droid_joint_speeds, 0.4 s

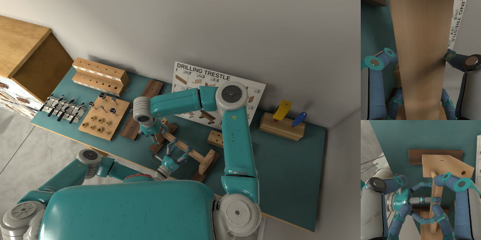R joints 91 28 -83 102 -88 80 -5, 374 -17 203, 0 -1 -100, 12 -99 1, 56, tips 0 -35 123, 35 0 123, 0 35 123, -34 0 123. L joints 49 6 -107 92 -52 -74 -25, 344 -127 89, 79 -62 -2, 44 54 71, 78, tips 0 48 123, 44 0 123, 0 -43 122, -49 0 122. Torso joints 571. Base. Camera 28 -166 1025, 44 4 -90, -4 -100 -7

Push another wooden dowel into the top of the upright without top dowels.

[0.00, 0.00, -0.01, 0.03, -0.01, -0.01, 0.03, 0.55, 0.000, 0.000, 0.000, 0.000, 0.000, 0.000, 0.000, 0.000, 0.000, 0.000, 0.000, 0.000, 0.00, 0.00, 0.00, 0.00, 0.00, 0.00, 0.00, 0.50, 0.000, 0.000, 0.000, 0.000, 0.000, 0.000, 0.000, 0.000, 0.000, 0.000, 0.000, 0.000, 0.000, 0.000, 0.000, 0.000]
